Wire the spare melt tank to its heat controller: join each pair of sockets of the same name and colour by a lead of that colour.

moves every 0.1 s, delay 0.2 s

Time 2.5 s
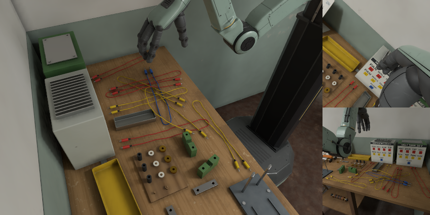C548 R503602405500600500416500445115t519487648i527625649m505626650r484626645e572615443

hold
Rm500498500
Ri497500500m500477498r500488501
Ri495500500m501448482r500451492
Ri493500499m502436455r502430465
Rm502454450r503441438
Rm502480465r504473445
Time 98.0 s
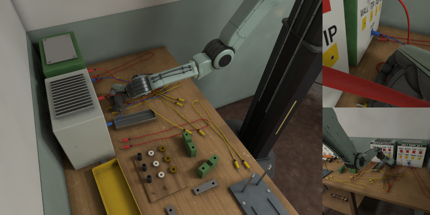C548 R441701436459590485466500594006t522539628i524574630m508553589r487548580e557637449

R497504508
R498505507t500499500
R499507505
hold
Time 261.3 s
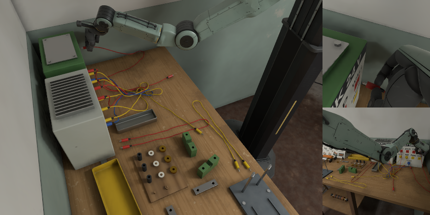C548 R407662497464592487468501595000t522543628i524568631m508554575r486552567e525630474

R499500500501499498500
R499500500501498497500
R499500499501498497500
R499501499502498496500
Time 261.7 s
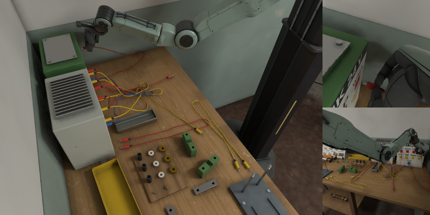C548 R407662497466593488467500594000t522543628i524568631m508554575r486552567e525630474

R497501499
R496500498501499498500
R495499498
R495499498
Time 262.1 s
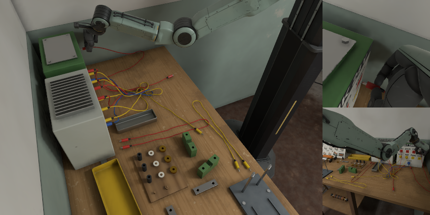C548 R406663497470595489465500594000t522543628i524568631m508554575r486552567e523627474

R495500498
R495500497
Rt503511495i502489494m500500501r500499501
Rt504513494i503488493
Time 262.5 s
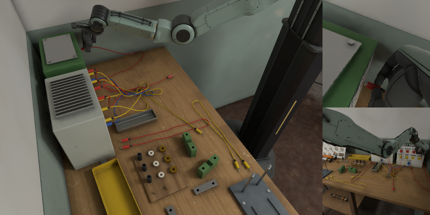C548 R404663496471595489464500593000t521543628i524568631m508554575r486552567e520624473

Rt504515493i503486492
Rt504517492i503484491
Rt504518490i501482488
Rt505519489i502481487
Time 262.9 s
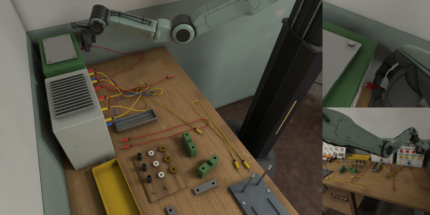C548 R404663496471595489464500593000t522543628i528568631m508554576r486551567e520623473

Ri503481488
hold
hold
hold
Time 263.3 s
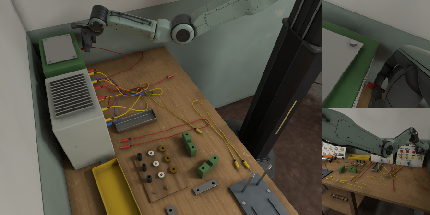C548 R404663496471595489464500593000t521544628i525568631m508554576r486551567e520623473

Rt506523487i505479486
R497500499t506523486i505478485
hold
R497501499
R495501498t506524486
R494500497
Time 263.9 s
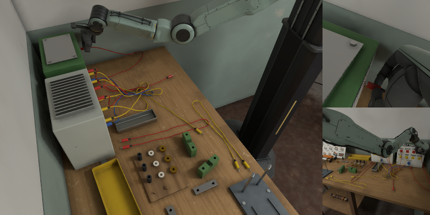C548 R404663496471595489464500593000t521544628i525568631m508554576r486551567e520623473

R492500496
R491500496
R490500495
R489500495t505523486
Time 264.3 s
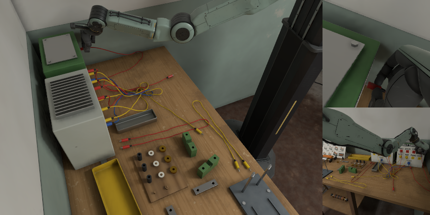C548 R403663496471595489464500593000t521544628i525568631m508554576r486551567e519622473

R490501495
R490501495
R490501495
R490501495
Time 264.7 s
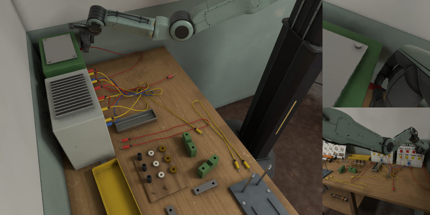C548 R402663495471595489465500593000t519544628i525568630m508554576r486551567e518619473

hold
hold
R495501498
R499501500
R500501500
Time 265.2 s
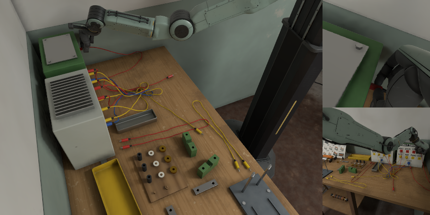C548 R402663495471595489465500594000t518544627i524568631m508554576r486551567e518619472

R501501500
hold
hold
R501499500t504517491i504483490
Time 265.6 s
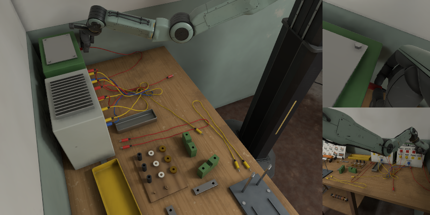C548 R402663495470595489464500593000t520544628i525568631m508554576r486551567e519621473

R502497501t501506497i501494497
R506492503t500499500i500499500
R510486505500500501500t500500499i500499500
R517485507499500504500t499500499i500500499
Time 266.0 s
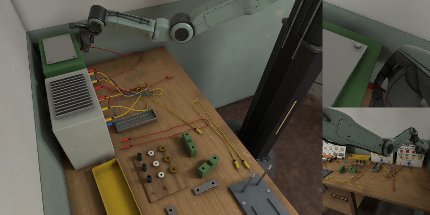C548 R402662495471595489464500593000t520544628i524568631m508554576r486551567e519622473

R522489507497499506500t500499500i500503499m500499502r500499502
R524495506496499507500t501495501i499507500m500499507r500498506
R525499505496499509500t502495501i499506500m500498509r500499506
R528503505496498510500m500499509r500499507
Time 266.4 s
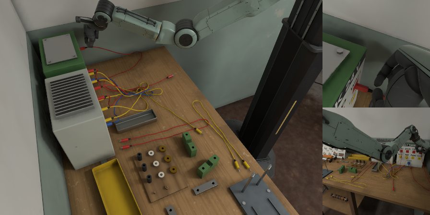C548 R410656498465592486463500593000t520543628i524569630m508553577r486551569e528635475

R532506500497495508500m500500507r500499506
R535510491498490504500m500500503r500499505
R531516485499487501500m500501502
R521521484500488499500
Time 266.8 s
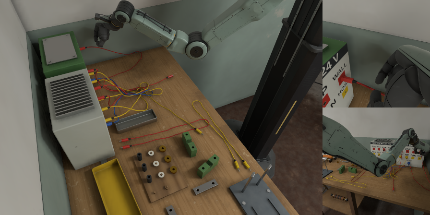C548 R421657499455587480460500592006t522538628i524575631m508552587r486549577e540647477

R512522487500491499500r500500501
R506518492500494499500m500500501
R503511496500497499500
R500504498
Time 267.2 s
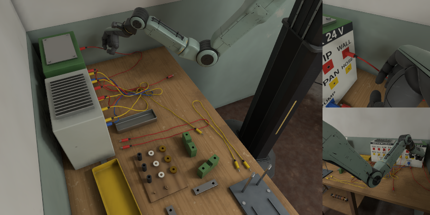C548 R431665492458587473445499584007t522538628i524575631m508553589r486549579e552656477

hold
R500500500
hold
hold
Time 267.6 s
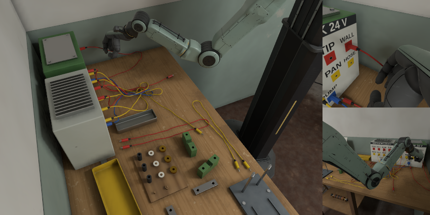C548 R432668491459587472443500582006t522538628i524575631m508552589r486549580e553657477

R493506497500497499500i500501500
R485513492501494498500
R475520486503491497500
R468527482504489497500
R467532482503489497500
